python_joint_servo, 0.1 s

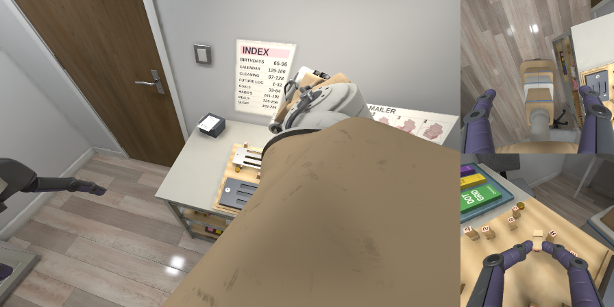R joints 43 73 -119 66 -64 38 15, -60 -521 82, -64 45 -62, 54 84 5, 9, tips 0 -13 146, 0 13 146. L joints 132 -12 -109 80 -69 45 -87, 347 -2 408, 0 0 -100, 0 -100 0, 126, tips 0 75 146, 0 -74 147. Torso joints 653. Base. Head -60 50. Camera 54 -72 698, 32 -56 -77, -87 -50 0
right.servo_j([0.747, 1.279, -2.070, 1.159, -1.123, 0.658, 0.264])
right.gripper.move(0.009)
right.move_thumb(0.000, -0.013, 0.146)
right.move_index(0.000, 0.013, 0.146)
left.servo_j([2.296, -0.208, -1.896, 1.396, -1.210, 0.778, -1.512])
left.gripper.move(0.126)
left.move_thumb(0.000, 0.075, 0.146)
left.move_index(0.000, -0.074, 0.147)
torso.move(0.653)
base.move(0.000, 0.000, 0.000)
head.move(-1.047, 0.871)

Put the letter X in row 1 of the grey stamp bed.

right.servo_j([0.789, 1.516, -2.010, 1.493, -0.998, 0.421, 0.172])
right.gripper.move(0.000)
right.move_thumb(0.000, -0.001, 0.140)
right.move_index(0.000, -0.006, 0.138)
left.servo_j([2.296, -0.206, -1.895, 1.398, -1.210, 0.777, -1.511])
head.move(-1.045, 0.871)
